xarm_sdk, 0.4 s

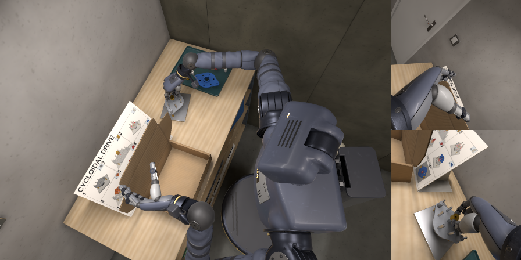R 475 -473 106, 6 2 -100, 92 38 6, 1, tips 15 44 124, 15 75 125, 6 45 63, -10 42 56, -22 42 51. L 491 7 448, 54 -84 -5, -80 -53 27, 96, tips 15 12 123, 21 -106 124, 4 -106 125, -13 -107 122, -28 -104 102. Base. Camera 232 179 1198, 11 -39 -91, -99 -3 -11
right.set_servo_cartesian([474.6, -473.3, 105.7, 176.3, 0.5, 112.2])
right.set_gripper_position(6)
right.move_thumb(15.0, 44.2, 123.8)
right.move_index(14.8, 74.6, 125.4)
right.move_middle(6.2, 45.2, 62.7)
right.move_ring(-9.9, 42.1, 56.1)
right.move_little(-21.8, 41.8, 50.8)
left.set_servo_cartesian([491.2, 6.6, 448.1, 101.4, -74.1, 21.6])
left.set_gripper_position(850)
left.move_thumb(15.1, 12.0, 123.1)
left.move_index(21.1, -105.7, 124.2)
left.move_middle(4.0, -106.2, 125.3)
left.move_ring(-12.6, -106.9, 121.5)
left.move_little(-28.2, -104.4, 102.2)
base.move(0.0, 0.0, 0.0)

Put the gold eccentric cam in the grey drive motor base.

right.set_servo_cartesian([474.5, -473.4, 98.6, 176.3, 0.5, 112.6])
right.set_gripper_position(1)
right.move_thumb(16.1, 56.5, 118.8)
right.move_index(16.5, 60.6, 122.8)
right.move_middle(6.2, 45.2, 62.6)
right.move_ring(-10.4, 41.7, 56.9)
right.move_little(-21.5, 41.8, 50.7)
left.set_servo_cartesian([490.9, 6.7, 448.2, 101.4, -74.1, 21.6])
